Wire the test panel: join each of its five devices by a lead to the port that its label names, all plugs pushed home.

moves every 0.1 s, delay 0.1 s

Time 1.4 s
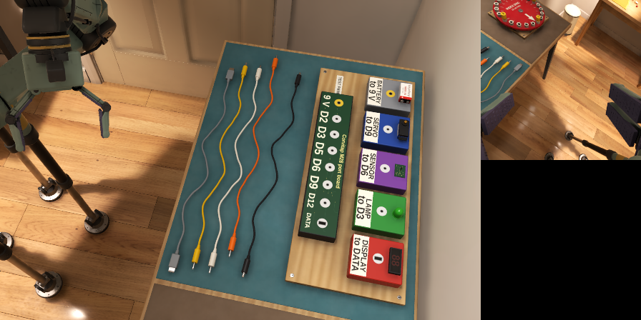C561 R425667352501573432408474470120e413695447

hold
B503500504
B512500516
B523500532
B534501546
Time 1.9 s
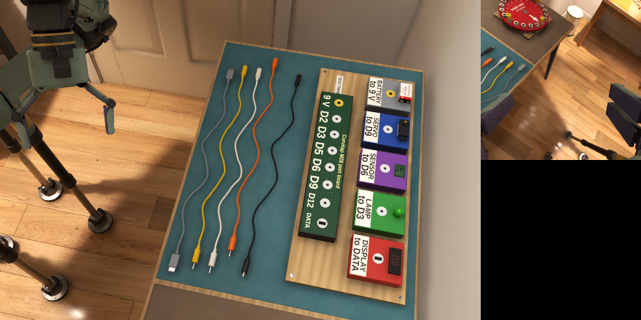C561 R429667354504573432409474467120e414695448

B542501556
B548502564
B550502568
B550502568
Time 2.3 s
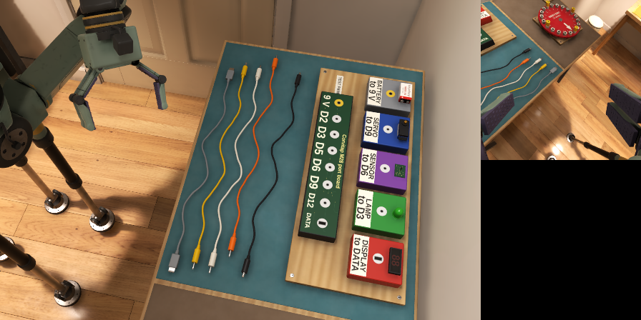C561 R457667368517573434418474449120e424695457

B546502563
B539502554
B531501543
B521500529
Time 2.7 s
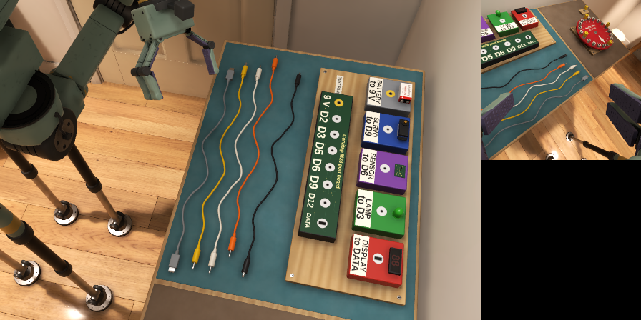C561 R477667384528573438427474436120e430695466

B510500514
hold
hold
hold
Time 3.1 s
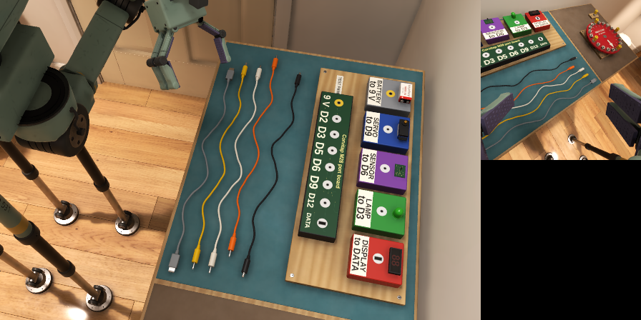C561 R480667386529573439429474435120e431695468

hold
hold
R520503503505497501460
R542507506510494501460
R556515507513492502460
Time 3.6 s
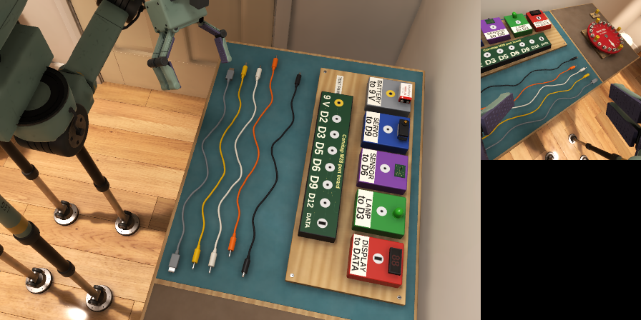C561 R486668387531577443431477431119e434690466

R561523508515491502460
R562532509516491501460
R559538508515491501460
R547537507512492500460
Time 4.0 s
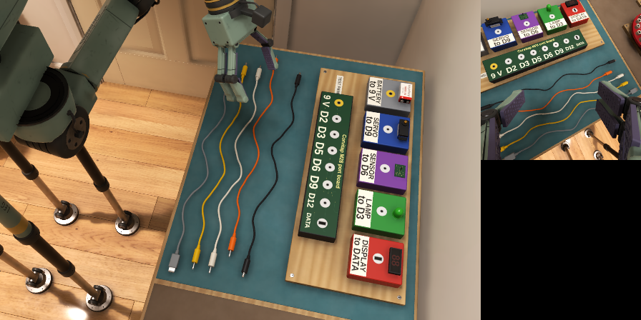C561 R511679390534587465441491420089e444683461

R535531506509494500460
R520519504505497499460
R507506501502499499460
hold
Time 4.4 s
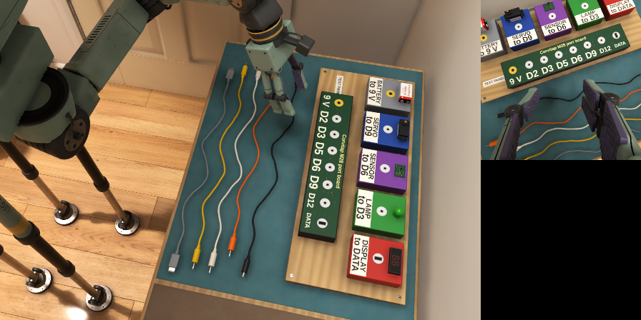C561 R524690391535591477446500416052e447683459

R500500500
hold
hold
R491502510506507501500e492495503
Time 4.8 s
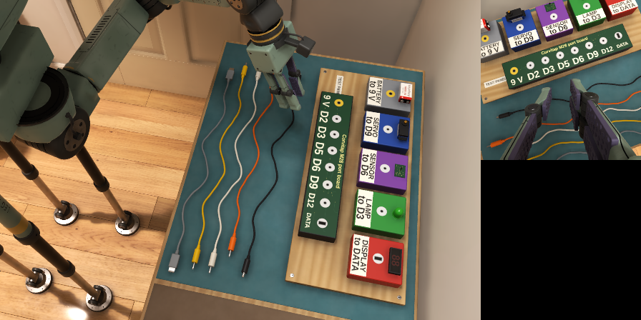C561 R524690391536591477446500416026e447683459

R482505522514515501500e480486507
R474506533519522502500e468476509
R469507538521527504500e464474508
R468506540522528507500e464473505
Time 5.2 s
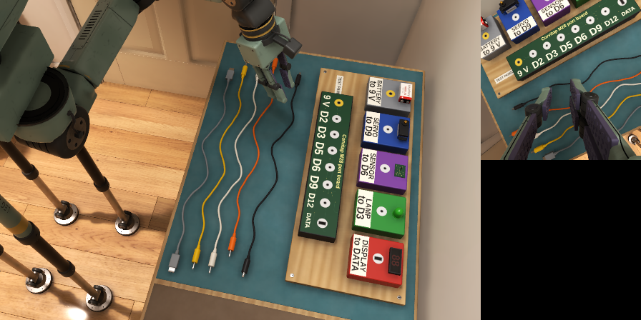C561 R516692402530595489427515433026e435674462

R469504539522529508500e468476502
R470504537521529510500e470477500
R471505536520529511500e474484500
R472508535518529513500e479492501
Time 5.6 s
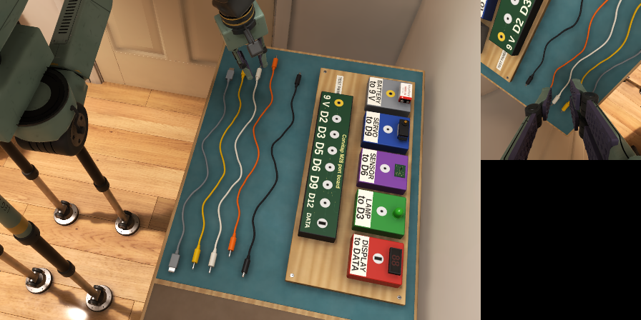C561 R503694419518598510405520477026e422665463

R473513534517528514500e475488499
R479526527514523512500e478494501
R485538518510516508500
R492539510505509505500
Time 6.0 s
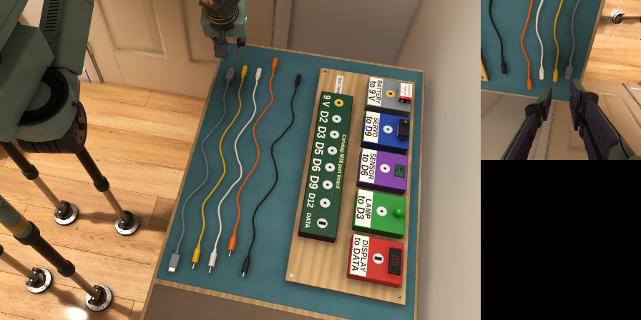C561 R492703433508596528402503518026e413665465

R497531503502503502500
R499517500
hold
R501500500
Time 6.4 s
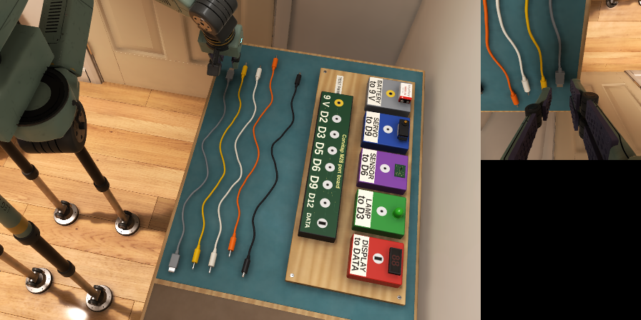C561 R491714434507595531403500523026e413668466

hold
R500501500
R500509500
R501517501500501500500
R501522501
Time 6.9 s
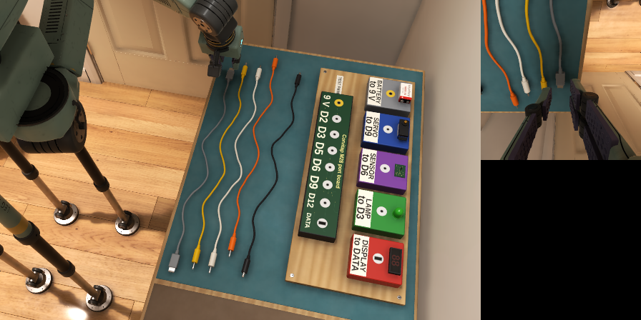C561 R491717434507595531403500523026e413670467

R501522501
R500518500
R500511500
R500505500
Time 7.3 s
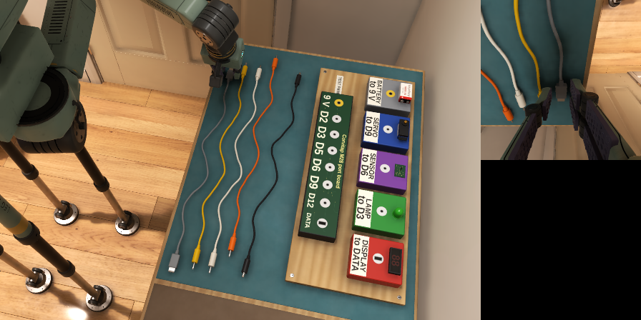C561 R491725435507595531403500524026e413674468

R500501500
hold
hold
R499501500500500500474
R499503501
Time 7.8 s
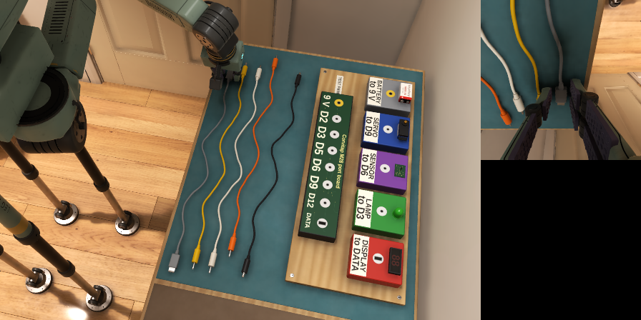C561 R491726435507595531403500523025e413674468

hold
hold
hold
R502490499498500500500
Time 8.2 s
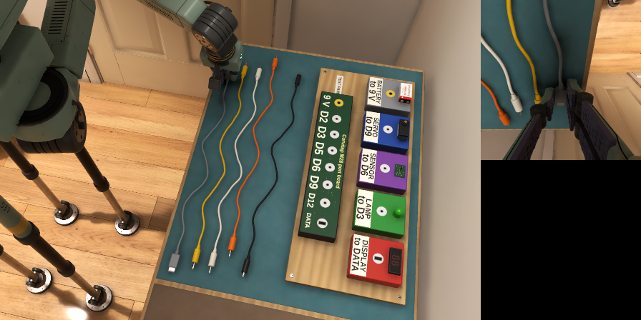C561 R491726435507595531403500523016e413674468

R504477496495500500500
R509468483489500502500
R516467468482500504500
R524476453476500506500e532489492
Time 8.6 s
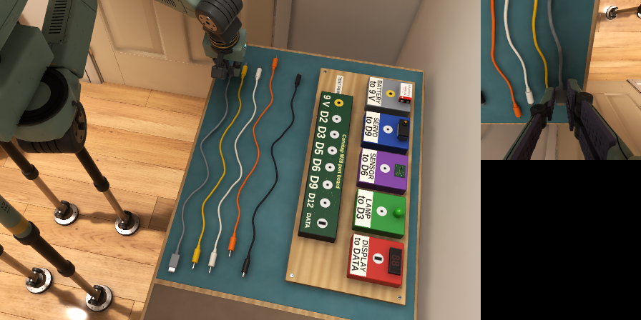C561 R494716430505598519403501523016e414672467

R528486445473500506500e537496491
R531489440472500505500e542511493
R531492441472500505500e543522493
R531492441471500506500
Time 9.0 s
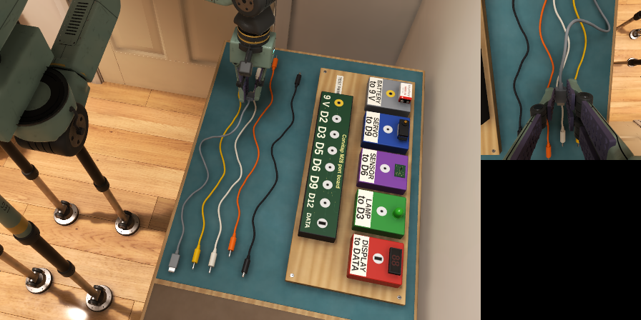C561 R507709403494597475403500523016e436674462

R531492440471500506500
R531492440472500506500
R531493439472499505500
R531493440473499505500
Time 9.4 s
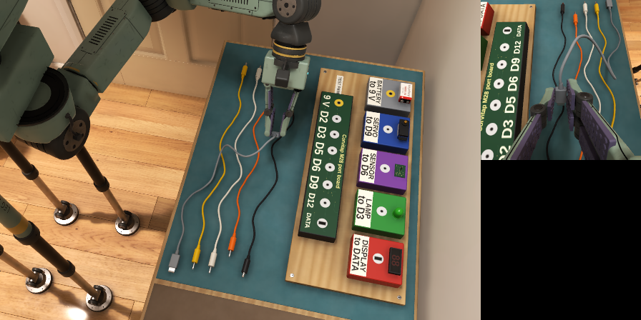C561 R518705380486581443403500524016e450683457

R531493441473499505500
R531494441473500506500
R531497441474500506500
R526508452479499504500
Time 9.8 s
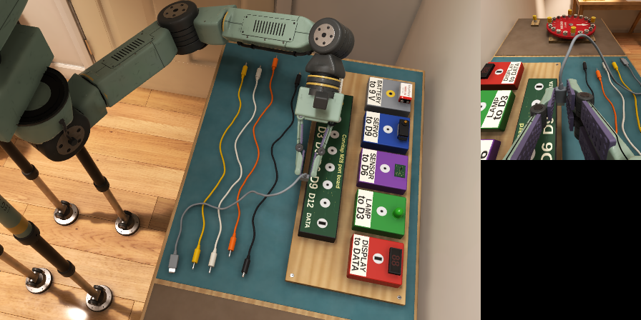C561 R533702351479547414403500524016e470702443

R520520462483499503500
R512525478490499502500
R505523491496499501500
R501513498
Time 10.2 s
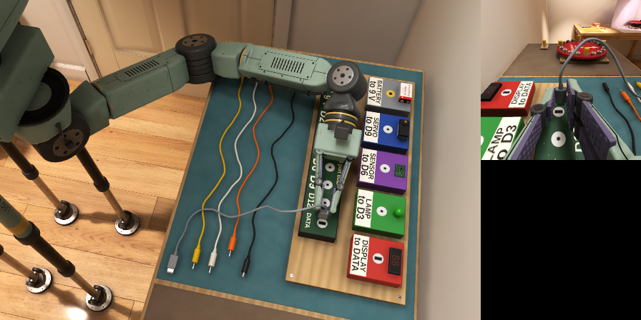C561 R538711340478531408403500523016e473715436

hold
hold
hold
hold
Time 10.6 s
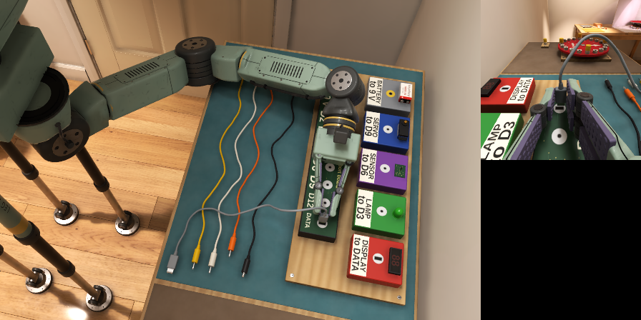C561 R538712340478532408403500523016e473716436

R501503499500500499500
R501505499
R501505500501500499500
R501504500
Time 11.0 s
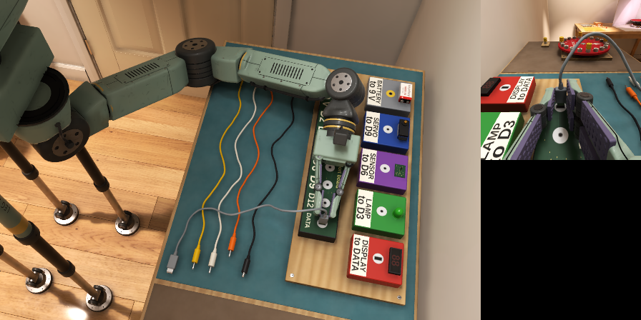C561 R538713340479532408403501523016e473716436

R500504500
R500505500
R500506500
R500507500
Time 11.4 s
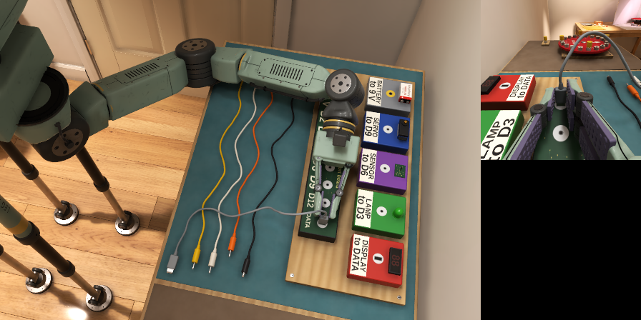C561 R538714340479532408403502523016e473717436

R500507500502500500500
hold
hold
R500503500501500500510
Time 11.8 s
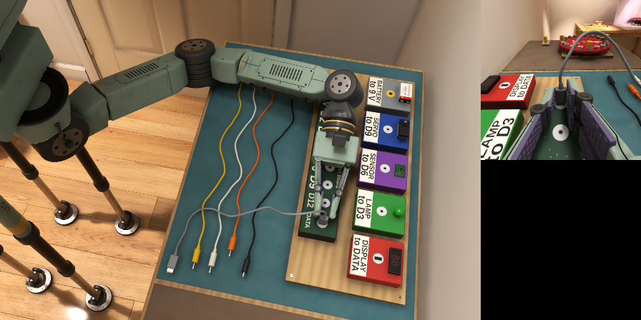C561 R538714340479532408403502523016e473717436

R500501500500500500506
R500499498
R499496497
R499495496501500501500
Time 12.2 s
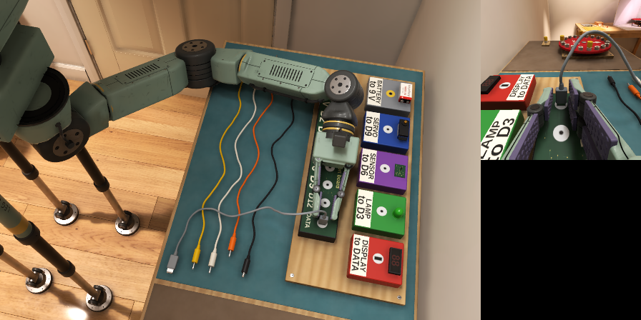C561 R538714340479532407403502523022e473717436

R499495496501500502500
hold
R500499499
hold
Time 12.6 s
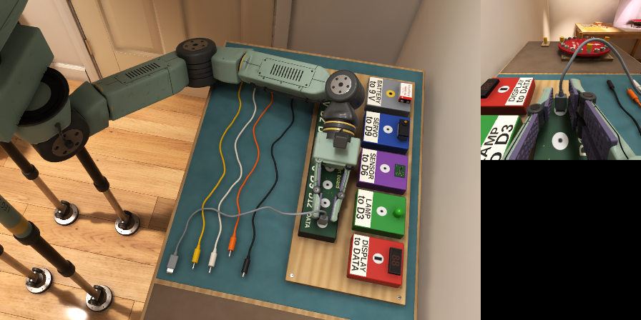C561 R538713338479532408403500523022e474716436

hold
R500500500500500500478
hold
hold
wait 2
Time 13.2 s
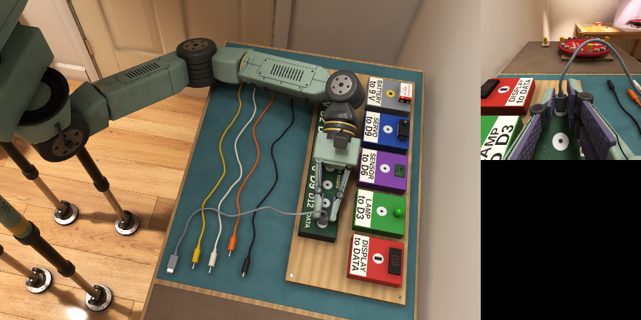C561 R538713338479532408403500523016e474716435

hold
hold
hold
R500504500
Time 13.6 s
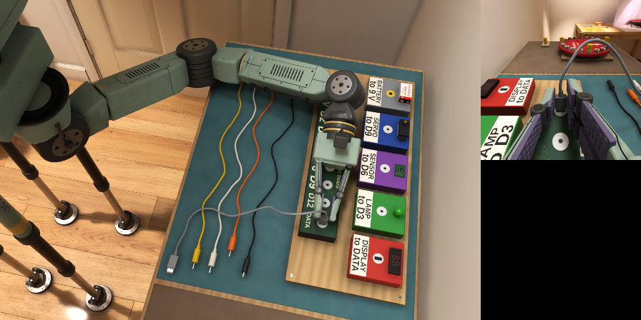C561 R538713338479532408403500523016e474716435

R500507500501500500500
R500511499503500499500
R500514499504500499500
R500516499505500500500
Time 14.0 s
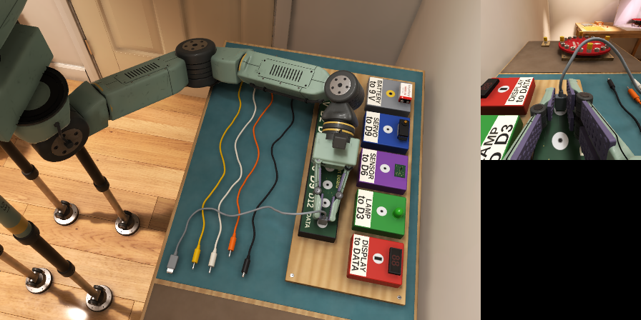C561 R538714338479533408403501522016e474717436

R500516499505500500500
R500517499
R500516499
R500512499503501500500
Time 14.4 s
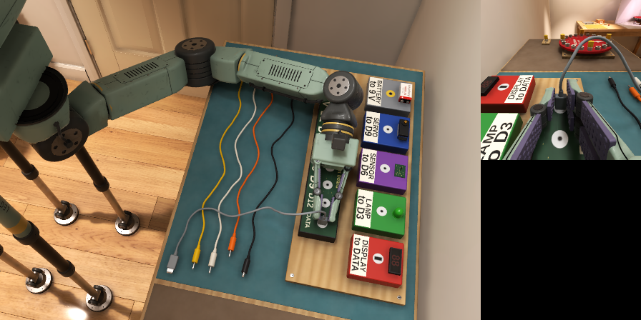C561 R538714338480534408402501522016e473716436

R500507499501501501500
R500504499500501501500
R500501499499501501500
R500500499
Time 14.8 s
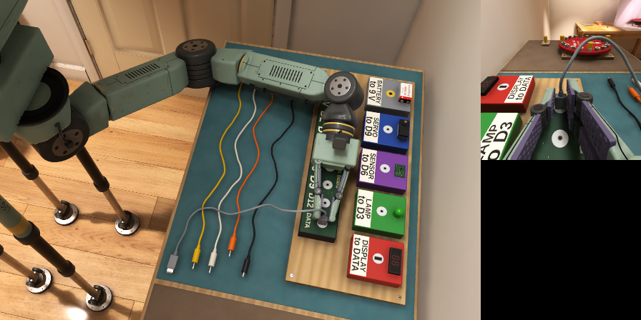C561 R538714339479532408403500522016e473717436

hold
hold
hold
Re499493503
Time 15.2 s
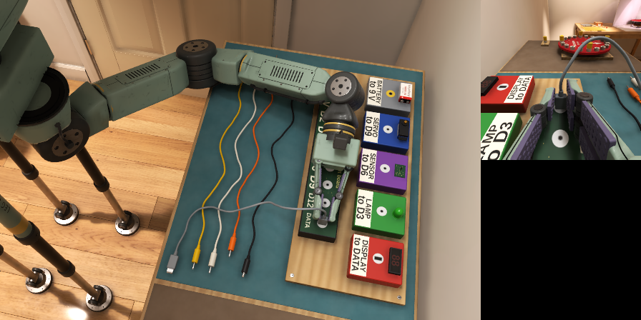C561 R538714339478532408403500523016e474717435

Re498479508
Re498472509
Re499470507
Re498469506
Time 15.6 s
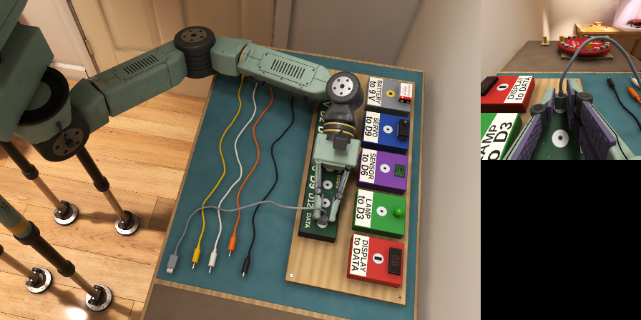C561 R538714339478532408403500523016e473707439

Re499468504
hold
hold
hold
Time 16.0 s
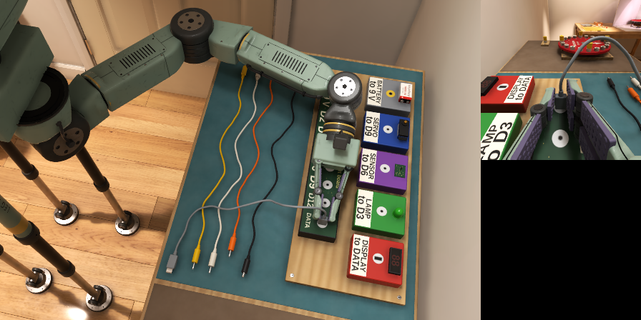C561 R538714339478532408403500523016e473698440

hold
hold
hold
hold
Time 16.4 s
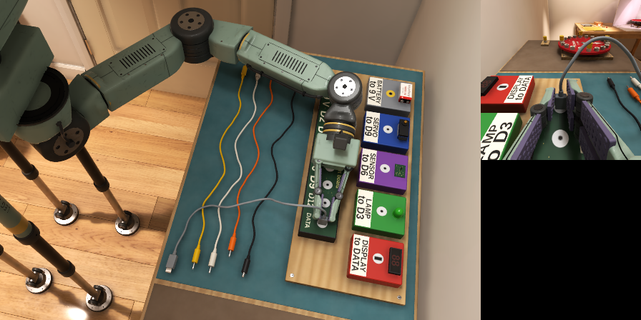C561 R538714339478532408403500523016e473698440

hold
hold
R500500499500500500510
hold
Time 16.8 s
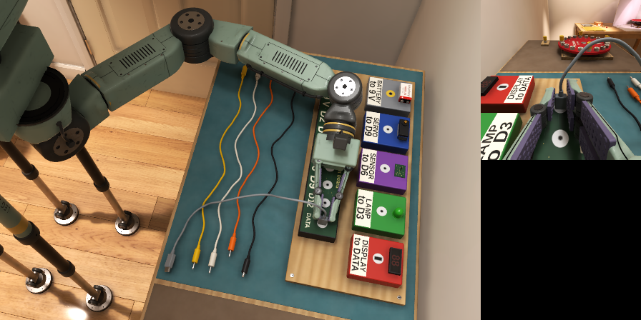C561 R538714339478532408403500523017e473698440

Re498481501
hold
R500500501
R502496510500496500500
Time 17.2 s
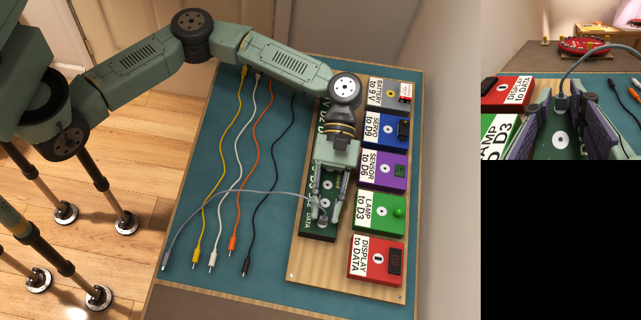C561 R538714338478532408403500523026e473698439

R504489521500492499500
R502474523501494494500e480464517
R497459519502497488500e480453514
R487449507504504479500
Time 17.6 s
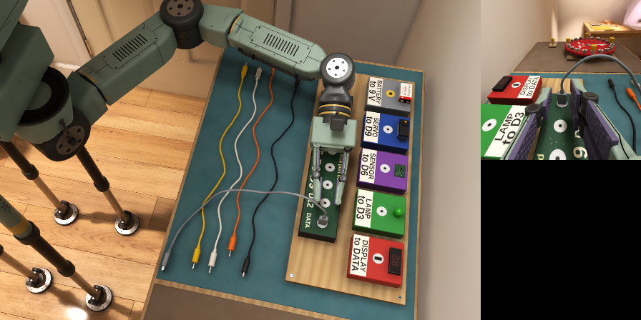C561 R539706346488534407401506515026e468692445

R478450497505512472500
R472461490506519468500
R468478489507522467500e497485498
R467491488506524467500e499490498
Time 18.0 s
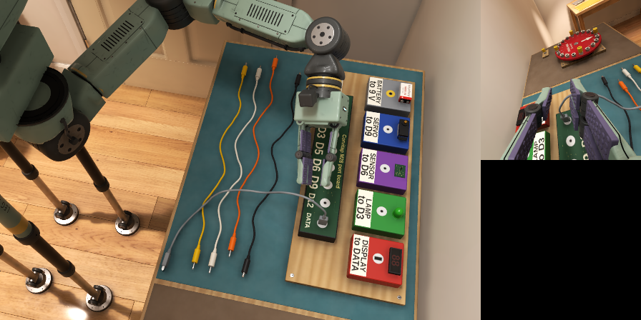C561 R527687344486548413422549539026e462677447

R466497488506526467500
R465500487506527468500
R466501488506527469500
R465502488505528469500e502497497
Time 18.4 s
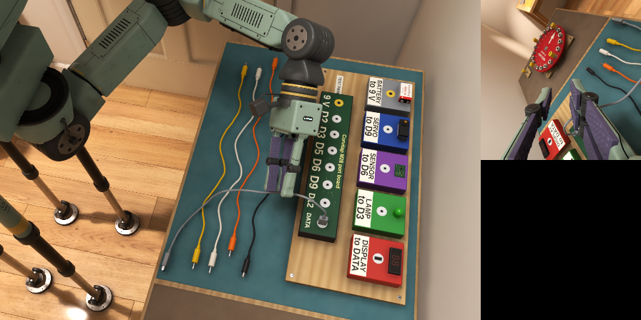C561 R514686340482561423466570563026e462676446

R465504487505529470500e502496497
R464505487505530471500e504497495
R465505487505531472500e506498494
R464507487506532473500e508497492
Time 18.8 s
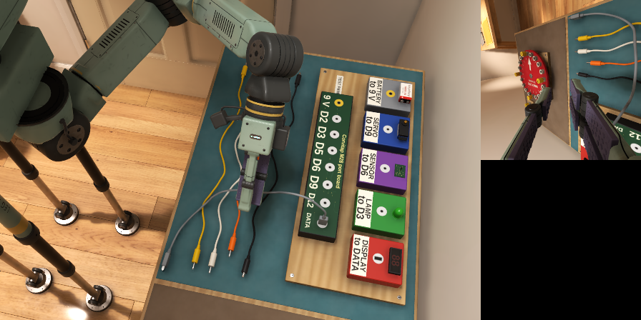C561 R496688334482576438537564568026e464674444

R464508487506532474500e508497492
R463510487506533475500e510497489
R463511487506534476500e515502485
R464512487506534478500e523510478
